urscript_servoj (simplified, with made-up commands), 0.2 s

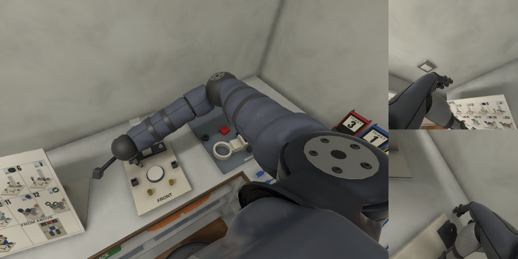R joints 73 28 -104 100 30 -74 79, 545 -94 45, 2 -21 -98, 99 12 0, 96, tips 15 -11 123, 23 104 125, 6 102 125, -10 40 66, -21 39 59. L joints 103 47 -70 104 75 -96 54, 551 200 443, 0 0 -100, -100 0 0, 96, tips 15 12 123, 21 -106 124, 4 -106 125, -13 -107 122, -28 -104 102. Torso joints 738. Base. Head -40 50. Camera 110 -49 644, 49 -41 -77, -64 -76 0
right: servoj([1.2671, 0.4806, -1.8155, 1.7435, 0.5169, -1.2863, 1.3829])
right: rq_move(0)
right: set_thumb([0.015, -0.011, 0.123])
right: set_index([0.023, 0.104, 0.125])
right: set_middle([0.006, 0.102, 0.125])
right: set_ring([-0.010, 0.040, 0.066])
right: set_little([-0.021, 0.039, 0.059])
left: servoj([1.8002, 0.8175, -1.2280, 1.8174, 1.3057, -1.6678, 0.9388])
left: rq_move(0)
left: set_thumb([0.015, 0.012, 0.123])
left: set_index([0.021, -0.106, 0.124])
left: set_middle([0.004, -0.106, 0.125])
left: set_ring([-0.013, -0.107, 0.122])
left: set_little([-0.028, -0.104, 0.102])
set_torso([0.738])
set_base([0.000, 0.000, 0.0000])
set_head([-0.7007, 0.8796])

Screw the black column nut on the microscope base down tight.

right: servoj([1.2675, 0.4804, -1.8151, 1.7434, 0.5177, -1.2862, 1.3823])
right: set_thumb([0.015, -0.012, 0.123])
right: set_index([0.023, 0.105, 0.124])
right: set_middle([0.006, 0.107, 0.125])
right: set_ring([-0.010, 0.041, 0.066])
set_base([0.000, 0.000, -0.0002])
set_head([-0.6996, 0.8768])
